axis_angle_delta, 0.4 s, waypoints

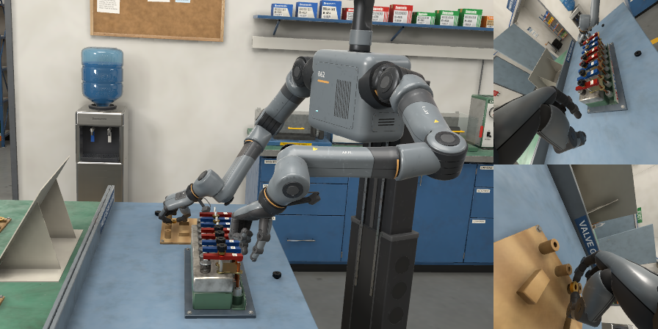R 451 -445 37, -11 -49 -86, 93 -35 8, 8, tips 17 29 108, 25 62 109, 6 44 68, -13 42 60. L 539 299 217, 17 4 -98, -25 97 0, 13, tips 16 -26 123, 25 -67 125, 6 -43 74, -13 -40 67. Base. Camera 1129 1417 719, -44 -87 -23, -89 45 5

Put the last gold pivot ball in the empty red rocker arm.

right position: -0.4 2.8 4.4; rotation: 0.04 0.23 0.97 2.1; gripper: 0.4; thumb: 0.1 0.3 -0.1; index: 0.0 -0.2 0.0; middle: 0.0 0.0 0.0; ring: 0.0 0.0 0.0
left position: 0.0 0.0 0.0; gripper: 1.3; thumb: 0.0 0.0 0.0; index: 0.0 0.0 0.0; middle: 0.0 0.0 0.0; ring: 0.0 0.0 0.0
base: 0.0 0.0 0.0
